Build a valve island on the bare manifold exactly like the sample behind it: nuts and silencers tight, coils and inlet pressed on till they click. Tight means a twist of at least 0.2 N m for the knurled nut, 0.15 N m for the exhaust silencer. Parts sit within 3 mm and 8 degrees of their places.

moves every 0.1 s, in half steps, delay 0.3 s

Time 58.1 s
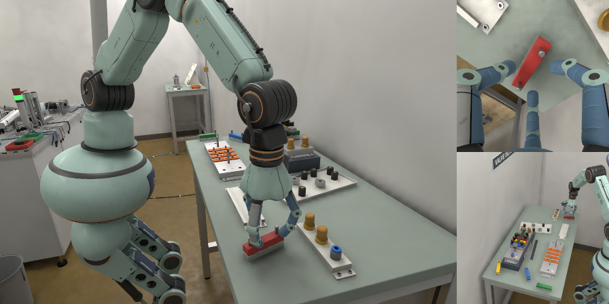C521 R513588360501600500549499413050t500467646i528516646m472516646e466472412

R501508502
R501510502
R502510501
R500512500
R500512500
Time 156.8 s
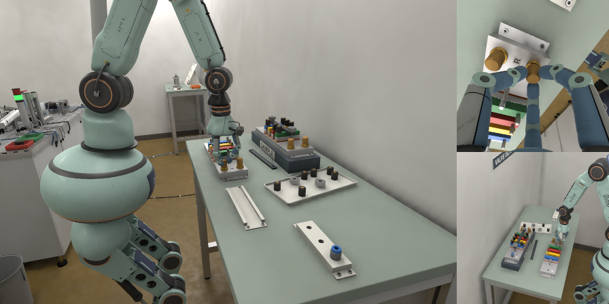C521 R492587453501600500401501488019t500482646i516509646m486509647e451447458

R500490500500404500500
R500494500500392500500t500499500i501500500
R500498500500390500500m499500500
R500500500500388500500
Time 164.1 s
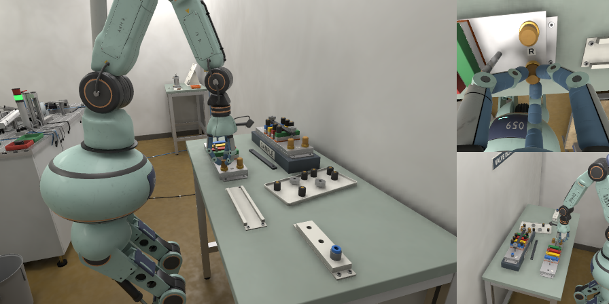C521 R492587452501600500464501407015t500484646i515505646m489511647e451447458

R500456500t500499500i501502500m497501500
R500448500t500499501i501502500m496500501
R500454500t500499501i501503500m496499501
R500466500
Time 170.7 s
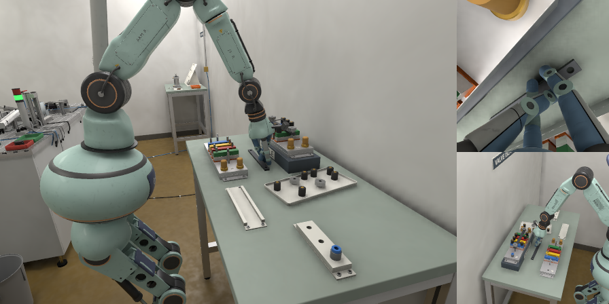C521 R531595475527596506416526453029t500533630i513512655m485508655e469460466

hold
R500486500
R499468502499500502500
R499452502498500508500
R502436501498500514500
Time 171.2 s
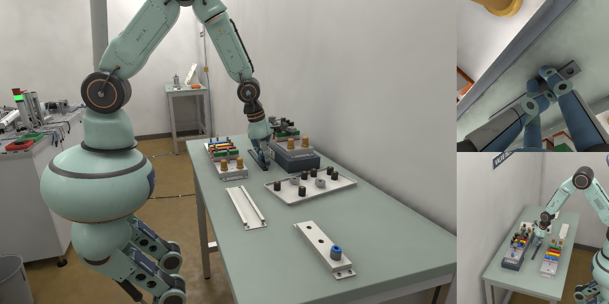C521 R531594475526596506416526453029t500533630i513512655m485508655e468459466

R504418499496500520500
R504404501495500524500
R502406501493502523500
R502418501494502521500
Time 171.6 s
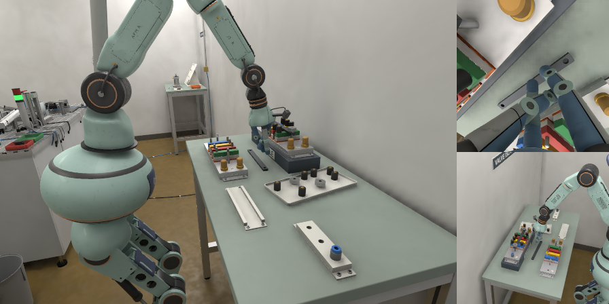C521 R530580475518598504414518453029t500533630i512512655m485508655e461453465

R502438501498500516500
R502460501499500512500
R502482501
hold
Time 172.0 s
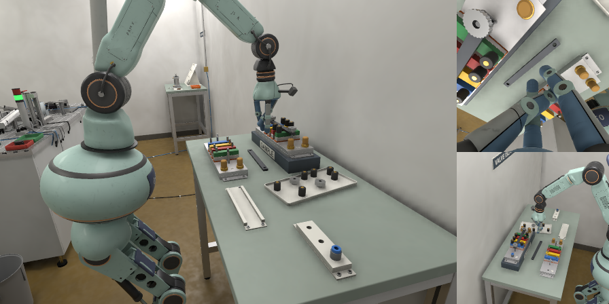C521 R530562475503600501412503453029t500533630i512512655m485508655e457450465

hold
R500500500
Rt500500501i501500500
Rt500485512i509505502m491505502
Rt500455524i529514501m473516501
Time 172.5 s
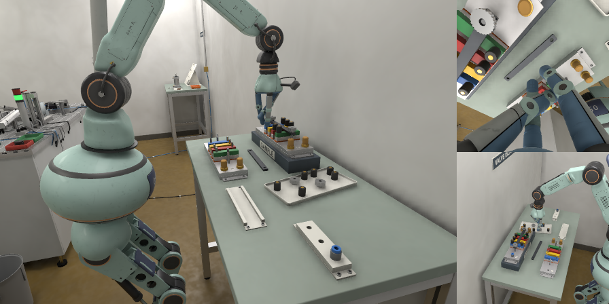C521 R530560475501600500412501453029t500533630i512512655m485508655e457450465

Rt500424524i546523496m456526496
Rt500405506i549524490m454527490
Ri535518490m466520490
hold
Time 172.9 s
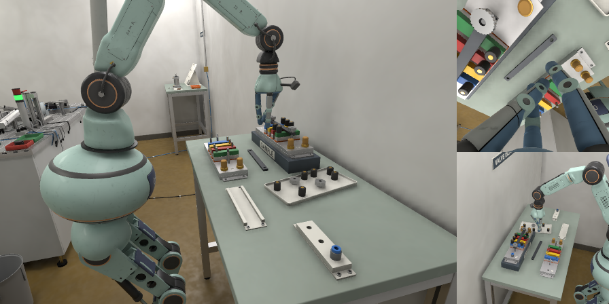C521 R530560475501600500412501453045t500494653i536523657m463521657e457450465

Rt500479491m492505496
Rt500491495
R500498500500496500500t500501497i496497499m504498499
R500492500500484500500t500516499i491494499m510494499
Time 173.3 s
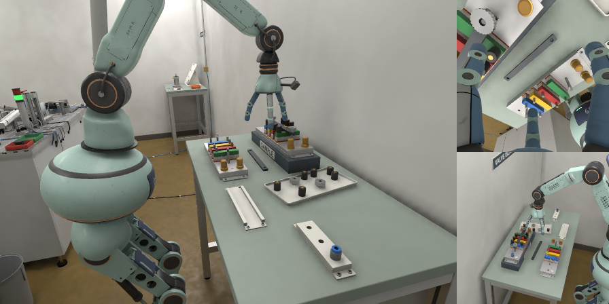C521 R530560475501600500412501453142t500423649i569541647m430540648e457450465

R499484502500470500500t500515500i491494500
R499474504500448500500t500510500i491494500m509495500
R496464505500428500500t500504500i490494500m510494500
R495458511500416500500t500503500i490495500m511494500
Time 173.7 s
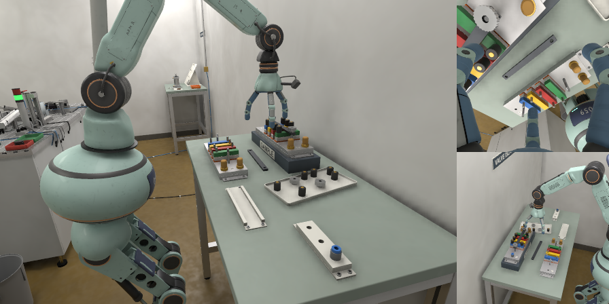C521 R530558475501600500418501443124t500432647i562536647m438535647e456450465

R491460516500410500500t500504500i490495500m510494500
R487478525500406500500t500506500i490494500m510494500
R482500532500406500500t500507500i490494500m511494500
R484522533500406500500t500508500i490494500m511494499
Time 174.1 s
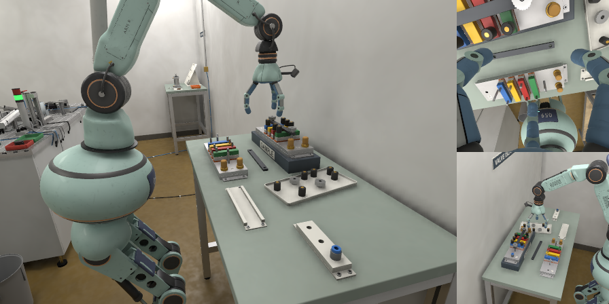C521 R529549477501600500465500406104t500437647i551530647m450529647e452447465

R487536525500406500500t500508500i490494495m511494495
R491544518500406500500t500508500i490494491m510494490
R492548514499404502500t500508500i489493487m511494488
R494548513500404500500t500511495i496498494m503498494
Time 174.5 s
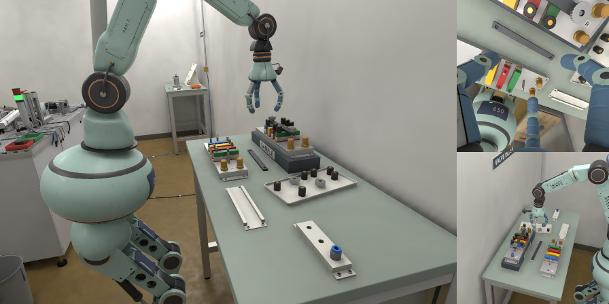C521 R526553484501600500536499407078t500446647i539522646m462522645e451447467

R495548511500404500500t500512491i496498494m503498495
R495548509500406500500t500512488i498499497
R496548507500406500500t500510493i498499498m502499498
R496558507500416500500t500507500i493496496m507496496
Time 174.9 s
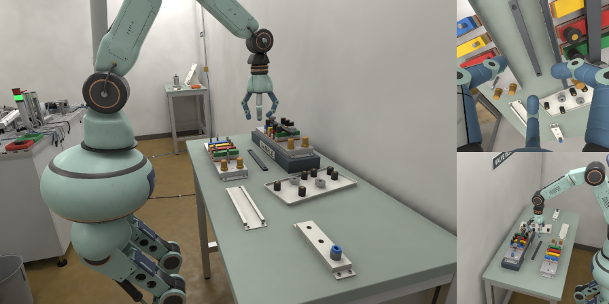C521 R524564487501600499589499454056t500460642i529517635m471517635e455450469

R496570507500432500500t500499501i499500500m501500500
R496590507500460500500t500500496
R496600505t500501497i498499499m502499499
R497590503502498501500t500500498i502501500m498501500
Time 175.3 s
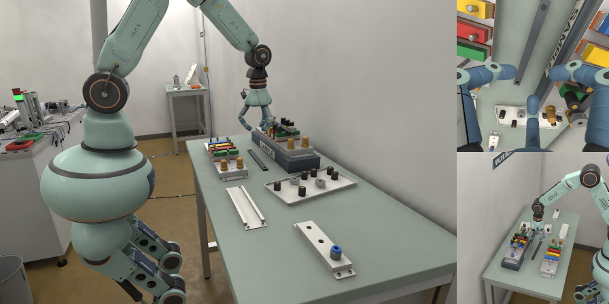C521 R523577488501600499599499514042t500469637i524514631m476514631e461454471

R499564502t500501499
R500534500501500498500
R500514500
R500504500
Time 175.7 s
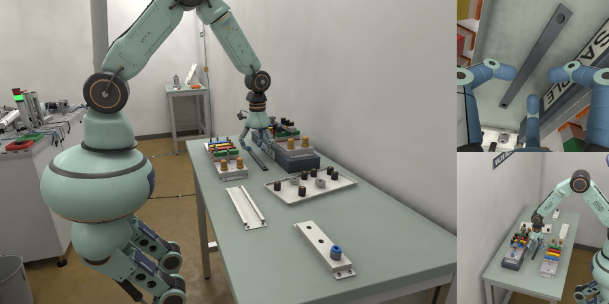C521 R523595489501600500598499520045t500468634i526515632m474515632e471464474

hold
hold
R501502498
R502504494
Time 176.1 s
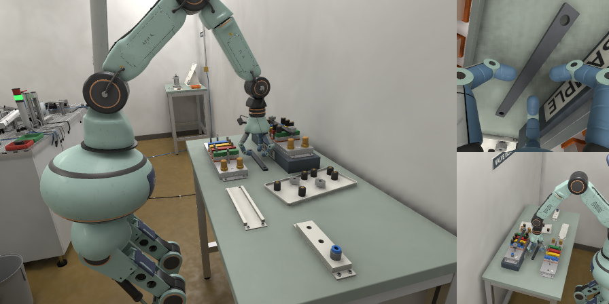C521 R523597489501600500598499520046t500469633i527516632m473516632e472465475

R502506492500502500500
R502508492
R500508492
R500508492
R500508492
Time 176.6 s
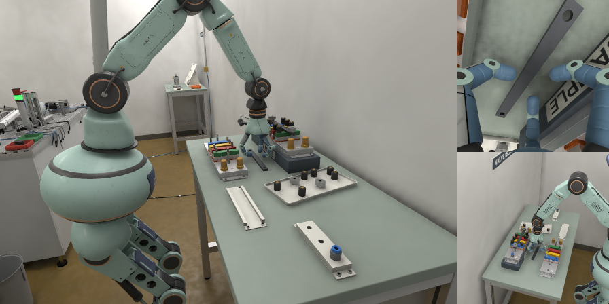C521 R523599488501600500598499519046t500469633i527516632m473516632e473465474

R502508492
R502508494
R501510496
R501512498
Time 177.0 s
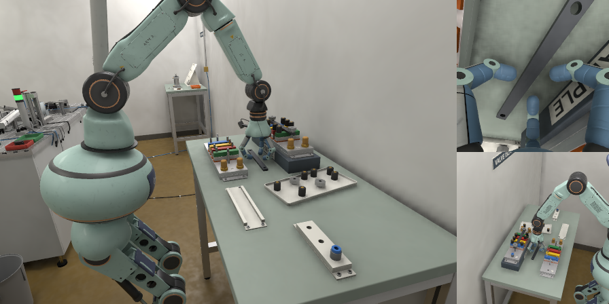C521 R524600486501600500598499519046t500469633i527516632m473516632e474466474

R500508500
R500500500t500499500
Rt500502500i496498499m504498499
Rt500505499i492495497m508495497
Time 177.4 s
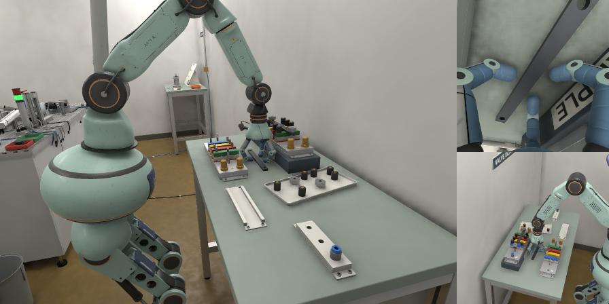C521 R524602485501600500598499519046t500470632i527516632m473516632e475467474

Rt500506498i490494496m510494496
Rt500506498
Rt500503498
Rt500494502i509505504m491505504
hold
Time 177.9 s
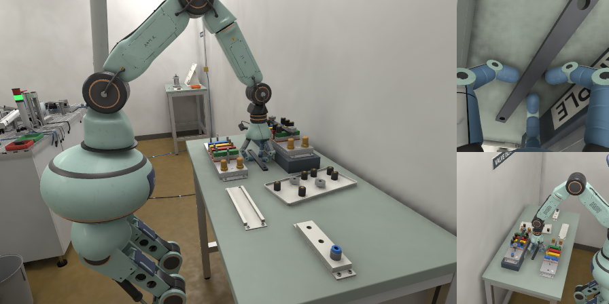C521 R524602485501600500598499519031t500474631i519511629m481511629e475467474

hold
hold
Rt500509500i490494500m510494500
Ri490494500m510494500
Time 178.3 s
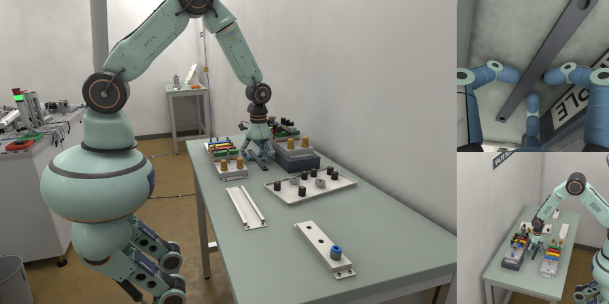C521 R524602485501600500598499519042t500471632i525514632m475514632e475467474

Rt500506500
Rt500503500i496498500m504498500
Rt500498499i499500499m501500499
Rt500500499i497498498m503498498
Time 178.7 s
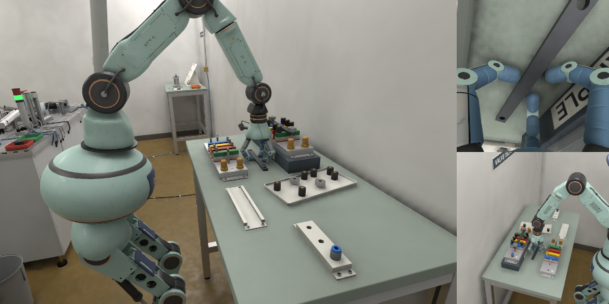C521 R524602485501600500598499519027t500477632i518510633m482510633e475467474

Rt500502498i496497497m504497497
Rt500504498i495497497m505497497
Rt500504499i496497498m504497498
Rt500504499
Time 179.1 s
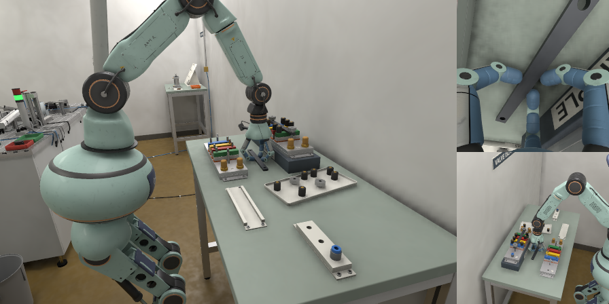C521 R524602485501600500598499519023t500477632i515509631m485509631e475467474

Rt500504499m503497499
Ri498497499
hold
R500496500
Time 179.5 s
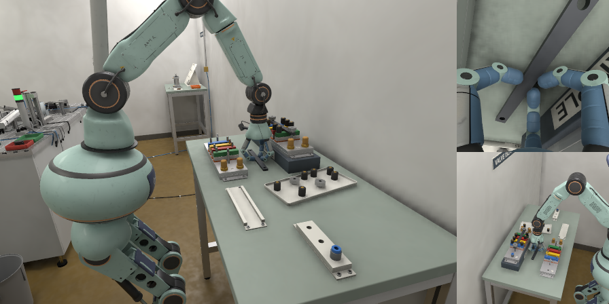C521 R524602485501600500598499519019t500478632i512508630m488508630e475467474

R500488500
R500486500
R500488500
R498476501
R491452502501498498500
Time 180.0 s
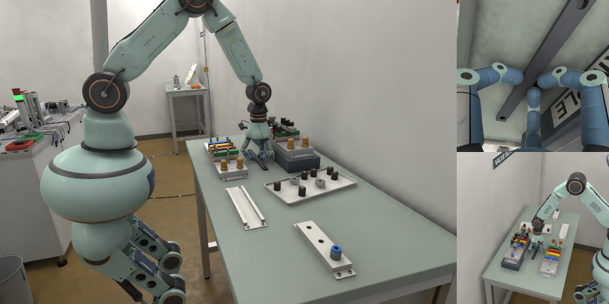C521 R524600485502600500598499519017t500478632i512508631m489508631e474466473

R477432502501498496500
R455418504502498494500
R432420505502498494500
R415432507502496494500
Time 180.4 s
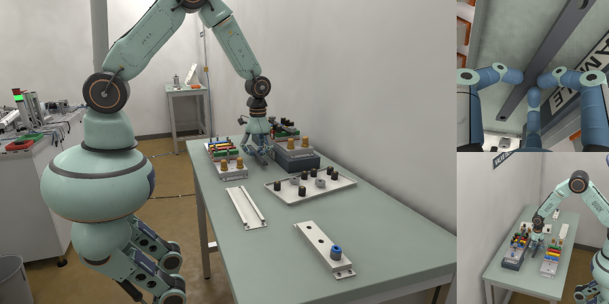C521 R522593486503600500598497520017t500478632i512508631m489508631e467459472

R406452508502496494500
R404476510501498496500
R419500508503498497500
R449524504
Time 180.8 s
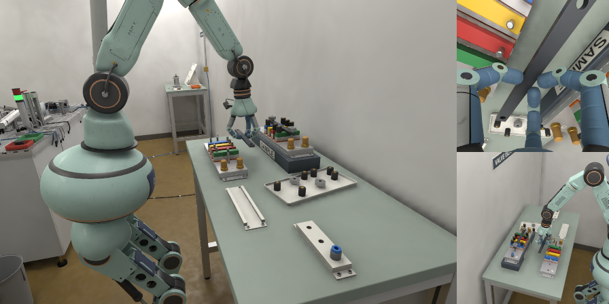C521 R507577487508600502597491522017t500478632i512508631m489508631e447445469

R475528501500498500500
R491520502
R498508501500500500500
hold
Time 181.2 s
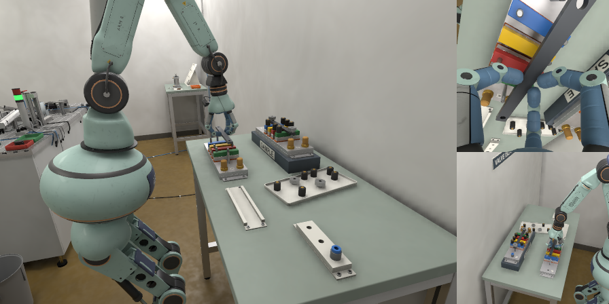C521 R492578488511599503597489523017t500478632i512508631m489508631e442443468

hold
hold
R502502501501500498500
R502504501501500496500
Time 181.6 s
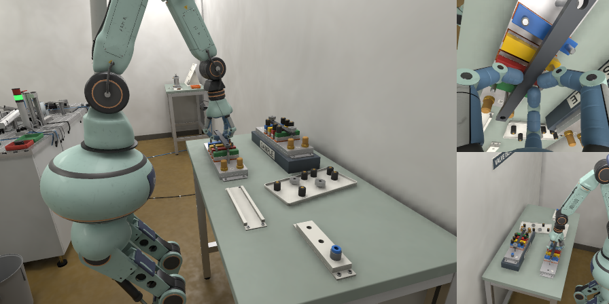C521 R492580488511599503597488523017t500478632i512508631m489508631e443443469

R500506500501500496500
R500508500
R500510500
R501510498
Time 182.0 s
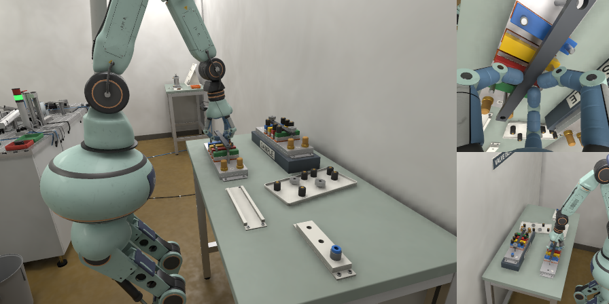C521 R492581489513599504596486523017t500478632i512508631m489508631e443443469

R501510498
R500512500
R500512500
R500510500
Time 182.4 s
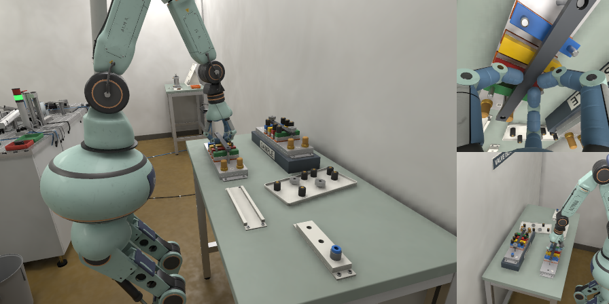C521 R492583488513599504596486523017t500478632i512508631m489508631e445444470

R500510500
R500510500
R500510500
hold
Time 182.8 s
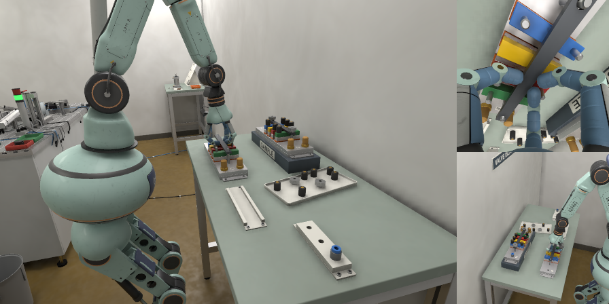C521 R492586488514599504596486523017t500478632i512508631m489508631e447446471

Ri499498499
R500500500
hold
hold
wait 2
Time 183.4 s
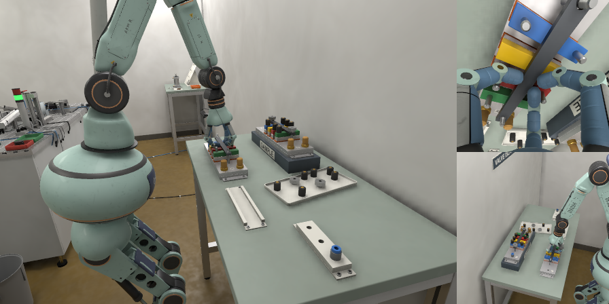C521 R492587488513599504596486523017t500478632i512508630m489508630e449446471

hold
Rm500498499
R500498500t500501500i503500501m496500501
Rt500499500i508503502m492503502
R500496500t500498500i509504502m491504502
R500496500t500498500i508504501m492504501
R500496500i504502500m496502500
R500490500m498500500
R500482500
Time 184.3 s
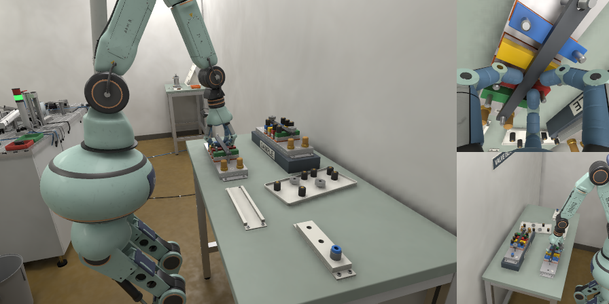C521 R492586488514599504596486523028t500477632i519511632m482511632e448446471

R500474500
R500468500
R500472500
R500478500
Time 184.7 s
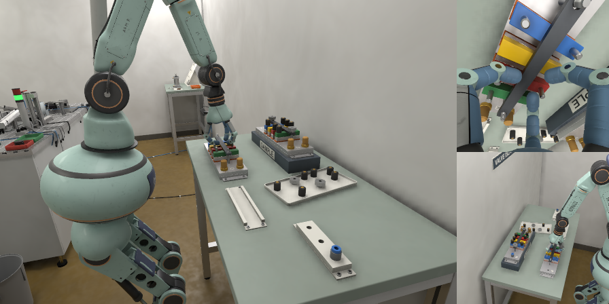C521 R492583488514599504596486523033t500476632i521512632m479512632e444444469

hold
hold
hold
hold
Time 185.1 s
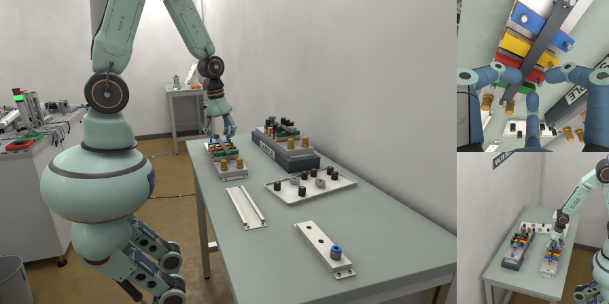C521 R492577488514599504596486523033t500476632i521512632m479512632e440442468

Rt500498503i502501503m498501503
Rt500486511i512507511m488507511
Rt500470515i530517516m470518516
Rt500457512i541523512m459524512
Rt500460504i537521504m463522504
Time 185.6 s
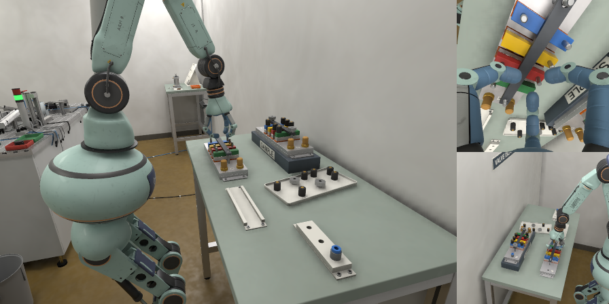C521 R492578488513599504596486523035t500474634i522513634m478512634e440442468

Rt500471499i524514498m477514498
hold
hold
Rt500498499
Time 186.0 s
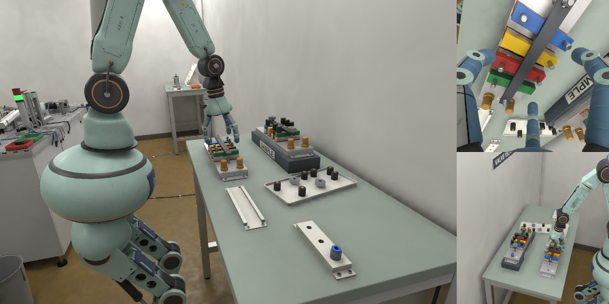C521 R492578488513599504596486523132t500428649i565537649m435537649e440442468

hold
R502494499t500512500i490494500m510494500
R505484497500498500500t500513500
R513476489499496502500t500511500i491495500m509495500
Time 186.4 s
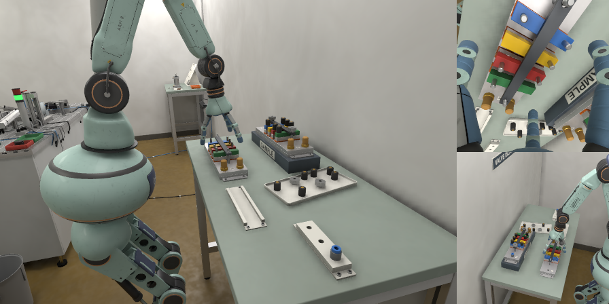C521 R492578488513599504596486523142t500418647i571541647m430541647e440442468

R526472476499492502500t500507499i491495499m508495499
R541474464499490502500t500505500i491495500m509495500
R553478453499490502500t500505500i491495500m509495500
R561484447499490504500t500506500i490494500m509494500
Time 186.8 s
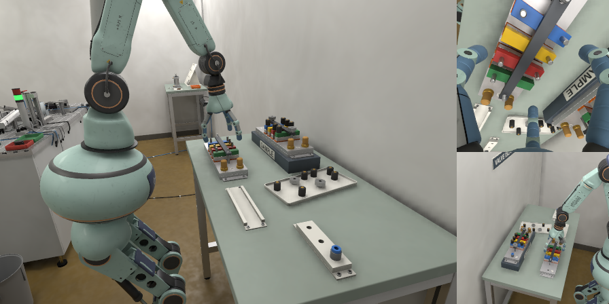C521 R494574487513599504596487525123t500431647i561535647m440535647e438441466

R567488442497488503500t500507500i490494500m509494500
R567494442498486501500t500508500i490494500m509494500
R569498441498488501500t500508500i490494500m510494500
R567500440497488503500t500508500i490494500m510494500
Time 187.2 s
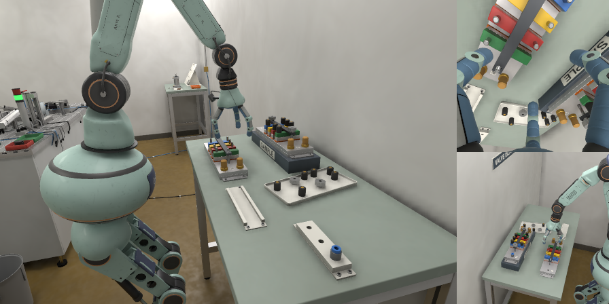C521 R506569476510599505594489533100t500438647i549528647m451528647e443443463

R567502442498488501500t500508500i490494500m510494500
R567506442498488501500t500508500i489494500m511494500
R567508440498486501500t500511500i489494500m511494500
R567510442498486501500t500512500i495497500m505497500
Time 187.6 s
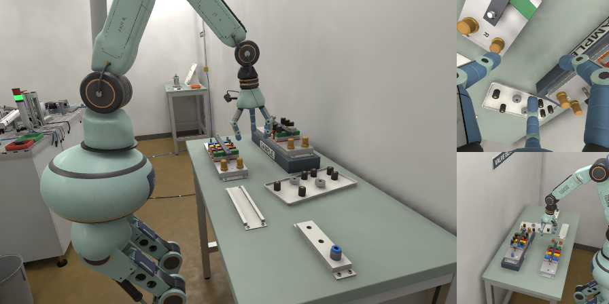C521 R521569463507600504590492543076t500448647i537521647m462521647e453448460

R568514443498488501500t500512500i495497500m506497500
R566518444498488501500t500512500
R567520442498488501500t500502499i495497498m506497498
R564524443496488501500t500505498i491495497m509495497
